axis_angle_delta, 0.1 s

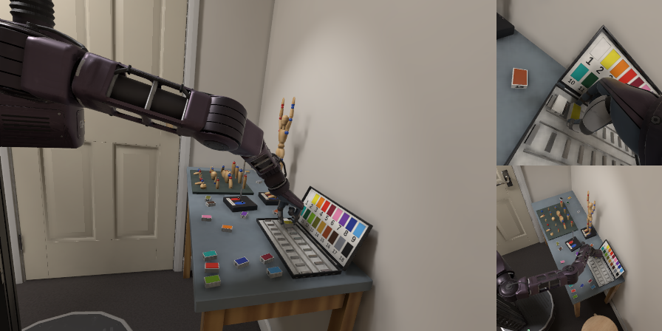R 662 -175 25, 0 0 -100, 92 -39 0, 16, tips 12 19 104, 13 57 105, 6 37 53, -8 36 48, -18 35 43. Base. Camera 177 -667 345, 52 83 -22, 86 -50 12

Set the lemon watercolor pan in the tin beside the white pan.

position: 0.2 0.1 -0.3; rotation: 0.03 0.03 -1.00 2.0; gripper: 0.0; thumb: 0.0 0.6 -0.1; index: 0.0 -0.6 -0.1; middle: 0.0 0.0 0.0; ring: 0.0 -0.1 0.1; little: 0.0 0.0 0.0
